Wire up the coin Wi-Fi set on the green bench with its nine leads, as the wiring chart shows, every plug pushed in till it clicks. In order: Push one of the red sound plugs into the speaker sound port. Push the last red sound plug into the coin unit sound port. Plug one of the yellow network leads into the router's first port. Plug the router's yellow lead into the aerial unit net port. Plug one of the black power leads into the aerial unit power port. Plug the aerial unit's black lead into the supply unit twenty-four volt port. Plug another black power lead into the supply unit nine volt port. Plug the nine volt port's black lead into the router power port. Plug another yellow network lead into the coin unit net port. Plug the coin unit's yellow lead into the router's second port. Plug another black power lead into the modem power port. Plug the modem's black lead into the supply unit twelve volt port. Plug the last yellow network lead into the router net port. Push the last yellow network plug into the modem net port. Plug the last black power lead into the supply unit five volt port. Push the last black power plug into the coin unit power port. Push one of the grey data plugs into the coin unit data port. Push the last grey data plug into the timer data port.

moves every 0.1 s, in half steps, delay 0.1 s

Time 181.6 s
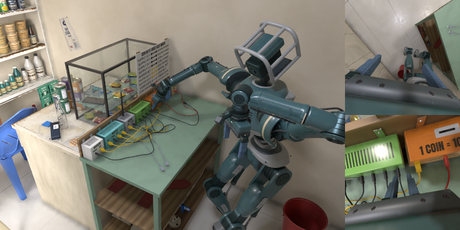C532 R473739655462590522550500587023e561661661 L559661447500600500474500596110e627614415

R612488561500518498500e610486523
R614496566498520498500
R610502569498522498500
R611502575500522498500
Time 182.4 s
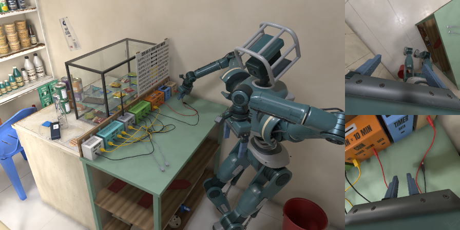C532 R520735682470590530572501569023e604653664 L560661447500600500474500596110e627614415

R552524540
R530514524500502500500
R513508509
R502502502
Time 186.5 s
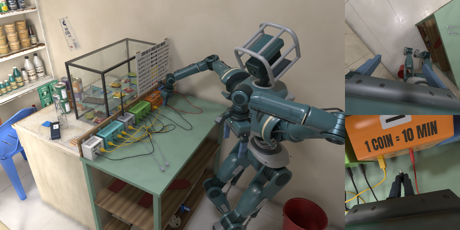C532 R487744671481598511550501587009e569660663 L559661447500600500474500596110e627614415

R475510514
R489504507
R496502504
hold
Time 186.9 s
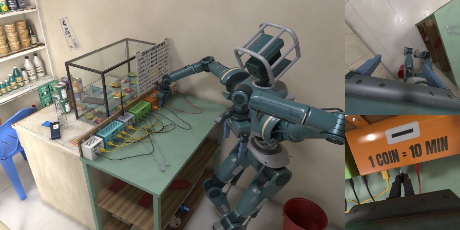C532 R482746673480597511550500586009e561662661 L559661447500600500474500596110e627614415

hold
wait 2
R496500502500500498500
R492500505
R488500505
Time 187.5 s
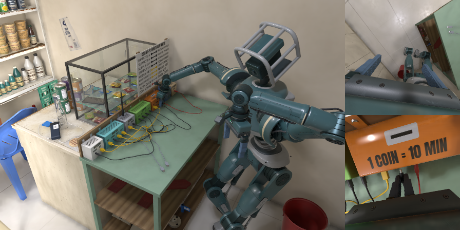C532 R482747674481597511550500586009e561662661 L559661447500600500474500596110e627614415

R489500507
R491500507
R491498507
R487496509500500504500
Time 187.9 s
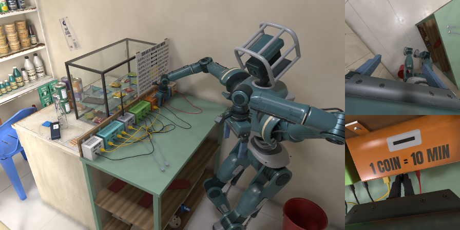C532 R480747675482598510550500587009e558663660 L559661447500600500474500596110e627614415

R485496511
R483494513504500506500
R479494514504502506500
R479492514
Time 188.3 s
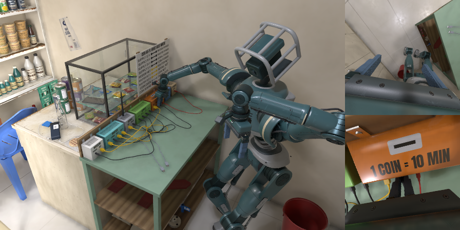C532 R479747675482598510549500587009e556663659 L560661447500600500474500596110e627614415

hold
hold
R494496504502500504500
R500498500500500502514
R502498500500500500500
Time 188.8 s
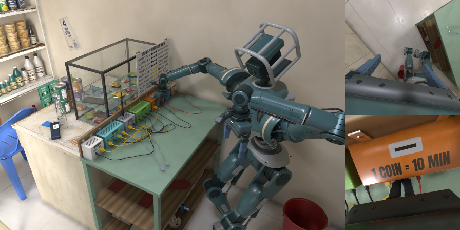C532 R479747676482598510550500587009e556663659 L559661447500600500474500596110e627614415

hold
R500500500
R502498498500500500506
R509478485
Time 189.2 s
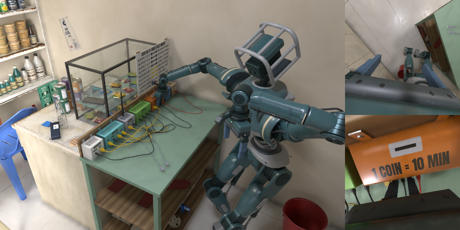C532 R479746676482598510550500587023e557663659 L559661447500600500474500596110e627614415

R515458467500498502500
R520452434502488502500
R520460404502474502500
R516470382502458504500
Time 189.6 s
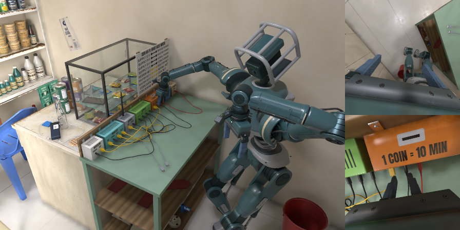C532 R482740668481598510546500589029e563661662 L559661447500600500474500596110e627614415

R513482374500446504500
R513492368500434504500
R511498367499428506500
R509500369499426506500
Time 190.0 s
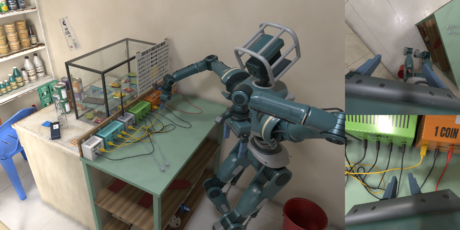C532 R485735642475597503510499599029e566660663 L559661447500600500474500596110e627614415

R509500373499424506500
R510500379497426506500
R510500381494424504500
R510500383494424504500
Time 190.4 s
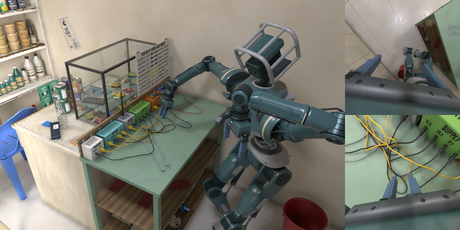C532 R486735614473595488456499590029e561661661 L559661447500600500474500596110e627614415

R512500383494424504500e446510477
R512500383494426504500e439506469
R510498383492426503500
R514500378492426501500
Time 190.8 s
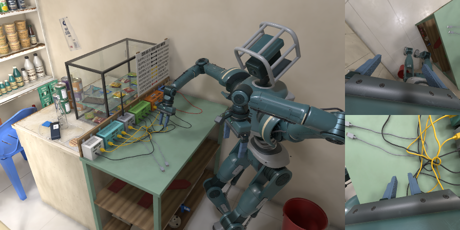C532 R489735585483594469411499546029e546664653 L559661447500600500474500596110e627614415

R515502376494428501500
R515502370494430501500
R513504370492434501500e418518413
R511508377492444501500e428518410
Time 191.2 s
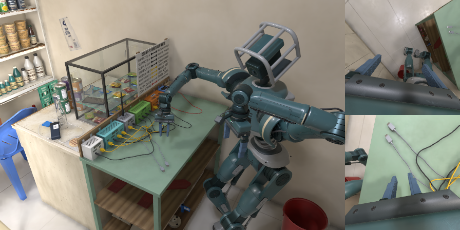C532 R492735558502592461400500494029e529668638 L559661447500600500474500596110e627614415

R510514389496454500500e440520411
R510520409498470498500e455520422
R504518435498486500500
R503512464
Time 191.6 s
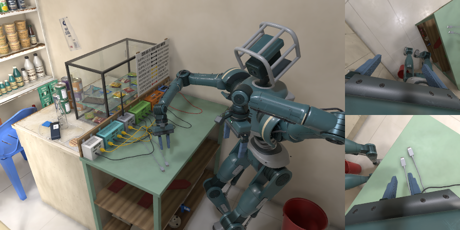C532 R493738538514591461406500467029e520671624 L559661447500600500474500596110e627614415

R501506484
R500502496500500500500
hold
hold
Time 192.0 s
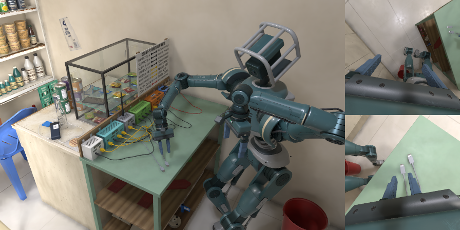C532 R494740532515591461407500464029e518673620 L559661447500600500474500596110e627614415

R505522486498504500500
R510546473498508500500
R510558475
R505554484
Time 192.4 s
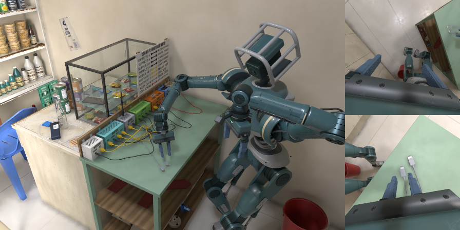C532 R495745530514590460406499467029e517675617 L559661447500600500474500596110e627614415

R501544492500502500500
R502530496500502500471
R500516500
hold
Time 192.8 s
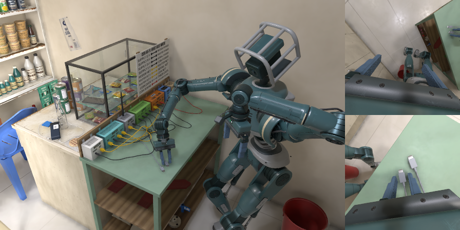C532 R495754527513590459405500468025e517680614 L559661447500600500474500596110e627614415

hold
hold
hold
R499478510500500500500e499480512
R500452526500502500500
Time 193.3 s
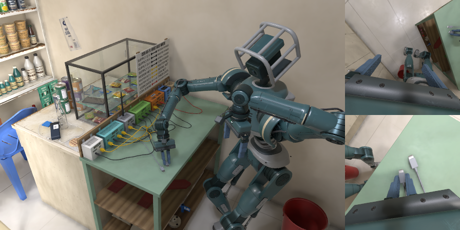C532 R496754527513590459405500468016e517679615 L560661447500600500474500596110e627614415

R503438554500514500500
R505442584500526500500
R505452608500536500500
R506466618500544498500
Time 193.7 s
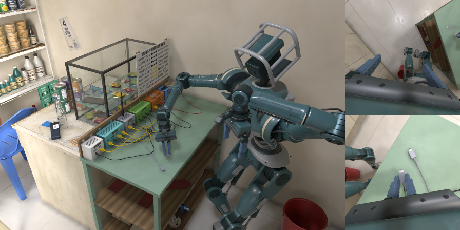C532 R496742541507590458402499481016e525672633 L559661447500600500474500596110e627614415

R505476624500550498500
R505482626500554498500
R505488626500560500500
R505492626500564500500
